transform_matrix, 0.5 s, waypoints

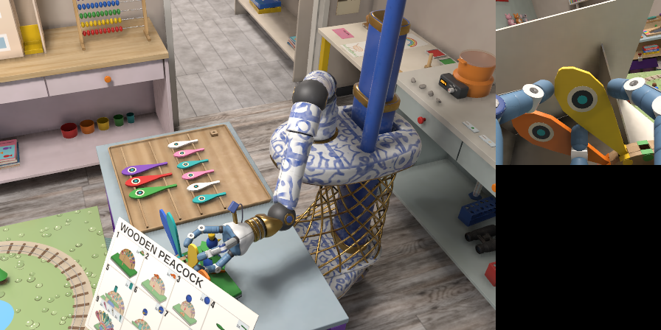R 624 495 178, 97 24 0, 17 -70 -69, 55, tips 0 -35 147, 33 20 147, -28 17 145. Base. Camera 835 1339 1140, -29 -73 -62, -94 35 2
matrix: 0.159 0.174 0.972 0.624 -0.671 -0.703 0.236 0.495 0.724 -0.690 0.005 0.178; gripper: 0.055; thumb: 0.000 -0.035 0.147; index: 0.033 0.020 0.147; middle: -0.028 0.017 0.145
base: 0.000 0.000 0.000

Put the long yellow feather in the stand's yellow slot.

matrix: 0.161 0.161 0.974 0.616 -0.661 -0.715 0.228 0.492 0.733 -0.680 -0.009 0.181; gripper: 0.058; thumb: 0.000 -0.036 0.147; index: 0.032 0.019 0.147; middle: -0.033 0.019 0.146
